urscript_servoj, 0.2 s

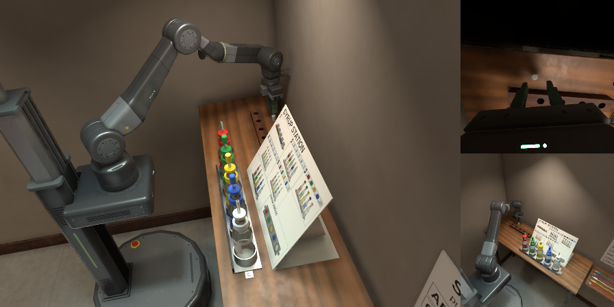R joints -27 63 48 0 69 18, 696 249 71, 0 -1 -100, 16 -99 1, 38. Torso joints 501. Base. Camera 425 -963 892, 4 76 -65, 98 -15 -11
servoj([-0.4687, 1.0981, 0.8391, -0.0032, 1.2090, 0.3062])
rq_move(167)
set_torso([0.501])
set_base([0.000, 0.000, 0.0000])

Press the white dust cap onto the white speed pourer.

servoj([-0.4758, 1.1320, 0.8074, -0.0015, 1.2000, 0.3127])
set_base([0.000, 0.000, 0.0001])
